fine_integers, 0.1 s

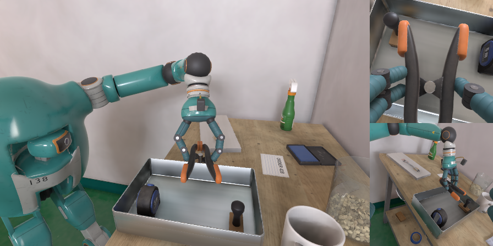R 324 -122 325, 37 88 -29, 90 -26 35, 126, tips 0 -75 146, 12 74 147, -12 74 147. L 588 183 130, 27 -40 -88, -84 -54 -1, 51, tips 0 33 145, 12 -35 147, -12 -35 146. Camera 812 -192 400, -54 75 -38, 82 57 -3
32397,-12178,32503,-15781,-15427,-15039,12610,0,-7487,14559,1152,7361,14675,-1151,7361,14675,58766,18283,13029,24899,-13583,6436,5093,0,3305,14518,1151,-3498,14693,-1151,-3500,14640

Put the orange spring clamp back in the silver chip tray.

32403,-12183,32501,-15774,-15425,-15039,12610,0,-7487,14560,1152,7360,14675,-1151,7360,14675,58815,15788,10198,23554,-15319,6107,3634,0,1700,14110,1151,-1672,14351,-1152,-2488,14501
